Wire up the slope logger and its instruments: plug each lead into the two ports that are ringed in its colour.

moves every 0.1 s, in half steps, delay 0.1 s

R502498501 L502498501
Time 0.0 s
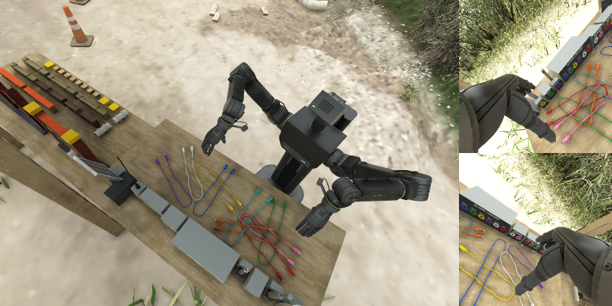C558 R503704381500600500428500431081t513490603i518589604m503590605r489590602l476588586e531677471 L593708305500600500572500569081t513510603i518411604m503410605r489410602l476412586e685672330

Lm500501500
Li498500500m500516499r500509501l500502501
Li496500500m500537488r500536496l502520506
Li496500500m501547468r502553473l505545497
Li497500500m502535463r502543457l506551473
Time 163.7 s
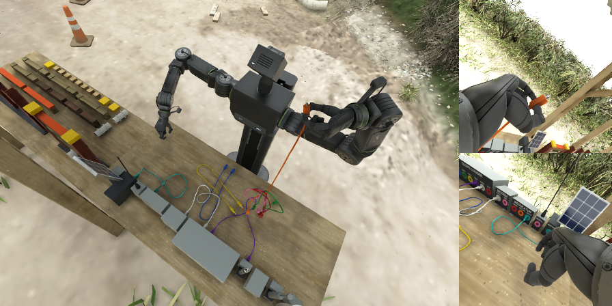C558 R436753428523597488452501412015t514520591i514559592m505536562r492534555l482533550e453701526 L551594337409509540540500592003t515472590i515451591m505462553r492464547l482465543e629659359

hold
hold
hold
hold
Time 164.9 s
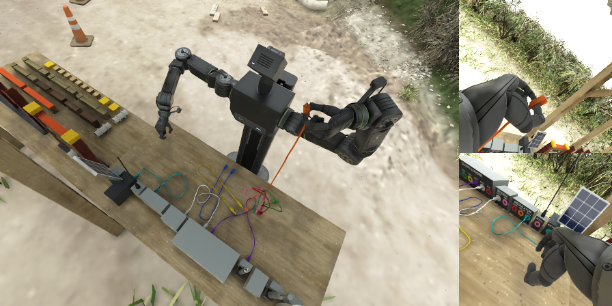C558 R436753428523597488452501412015t514520591i514559592m505536562r492534555l482533550e453701526 L551594337409509540540500592003t515472590i515451591m505462553r492464547l482465543e629659359

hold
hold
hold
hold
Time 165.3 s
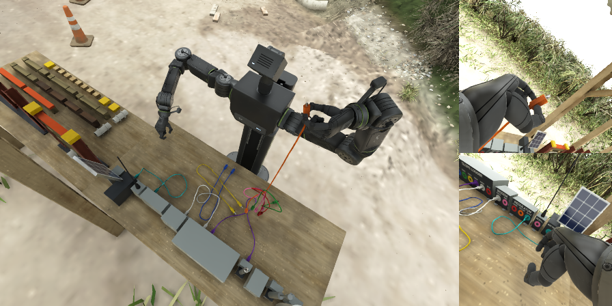C558 R436753428523597488452501412015t514520591i514559592m505536562r492534555l482533550e453701526 L551594337409509540540500592003t515472590i515451591m505462553r492464547l482465543e629659359

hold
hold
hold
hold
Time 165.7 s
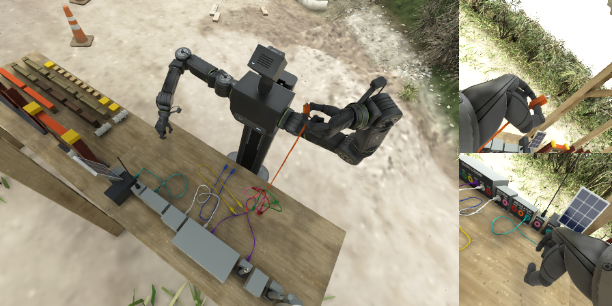C558 R436753428523597488452501412015t514520591i514559592m505536562r492534555l482533550e453701526 L551594337409509540540500592003t515472590i515451591m505462553r492464547l482465543e629659359

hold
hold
Lt503479488
hold
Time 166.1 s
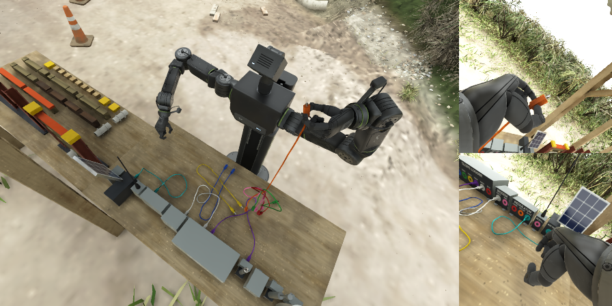C558 R436753428523597488452501412015t514520591i514559592m505536562r492534555l482533550e453701526 L551594337409509540540500592003t515472590i515451591m505462553r492464547l482465543e629659359

hold
hold
hold
hold
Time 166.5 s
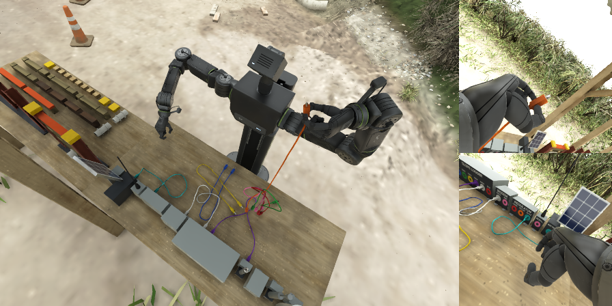C558 R436753428523597488452501412015t514520591i514559592m505536562r492534555l482533550e453701526 L551594337409509540540500592003t515472590i515451591m505462553r492464547l482465543e629659359

hold
hold
hold
hold
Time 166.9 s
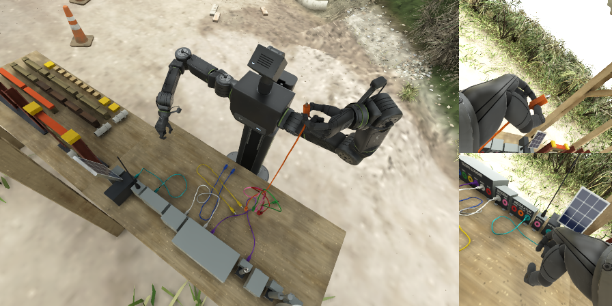C558 R436753428523597488452501412015t514520591i514559592m505536562r492534555l482533550e453701526 L551594337409509540540500592003t515472590i515451591m505462553r492464547l482465543e629659359

hold
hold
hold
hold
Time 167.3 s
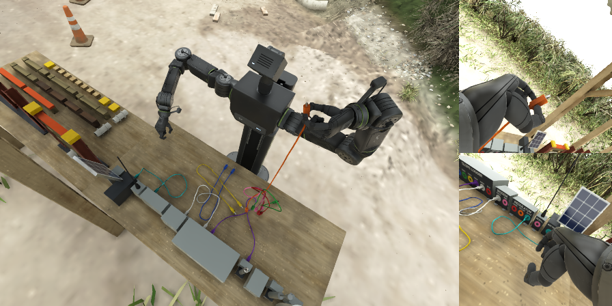C558 R436753428523597488452501412015t514520591i514559592m505536562r492534555l482533550e453701526 L551594337409509540540500592003t515472590i515451591m505462553r492464547l482465543e629659359

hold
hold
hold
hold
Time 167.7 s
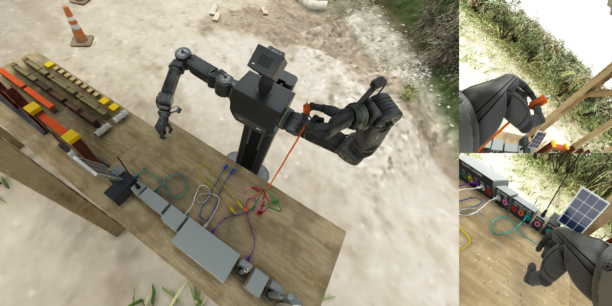C558 R436753428523597488452501412015t514520591i514559592m505536562r492534555l482533550e453701526 L551594337409509540540500592003t515472590i515451591m505462553r492464547l482465543e629659359

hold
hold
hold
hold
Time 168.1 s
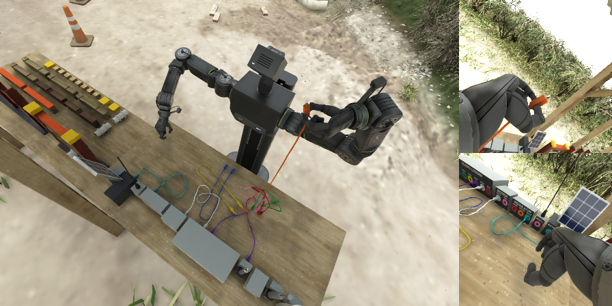C558 R436753428523597488452501412015t514520591i514559592m505536562r492534555l482533550e453701526 L551594337409509540540500592003t515472590i515451591m505462553r492464547l482465543e629659359

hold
L514498496502500504500
L527498487503500508500
L542498476507500514500
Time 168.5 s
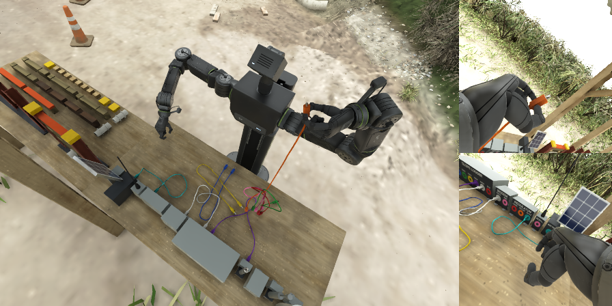C558 R436753428523597488452501412015t514520591i514559592m505536562r492534555l482533550e453701526 L552594337409508540540500592003t515472590i515451591m505462553r492464547l482465543e629660359

L556498466508498518500
L569498457512498523500i505521482
L580496448512498526500
L595496437512494529500e537538503
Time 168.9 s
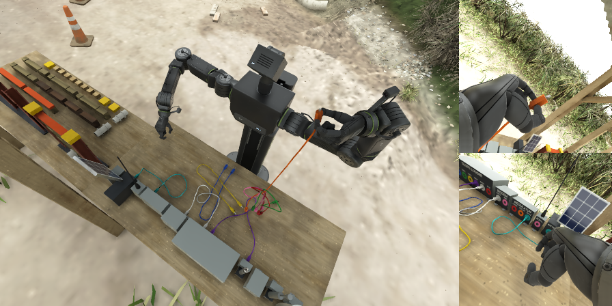C558 R436753428523597488452501412015t514520591i514559592m505536562r492534555l482533550e453701526 L560593331408497539539500592003t515472590i515451591m505462553r492464547l482465543e633665358

L608496427512490532500
L619496423510482528500
L623494422507474522500
L623494422505468515500
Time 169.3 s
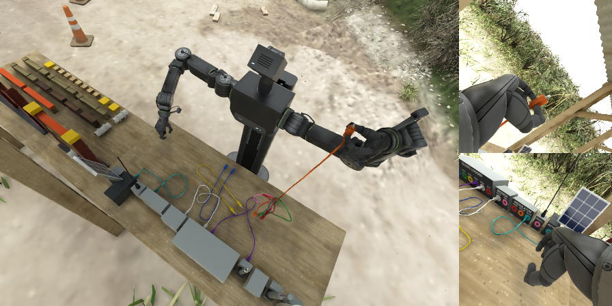C558 R436753428523597488452501412015t514520591i514559592m505536562r492534555l482533550e453701526 L577592320408480533534500594003t515472590i515451591m505462553r492464547l482465543e639670359

L622494420502464510500
L622496420502464504500
L622500420500468503500e498476511
L617518427500476500500e499480510
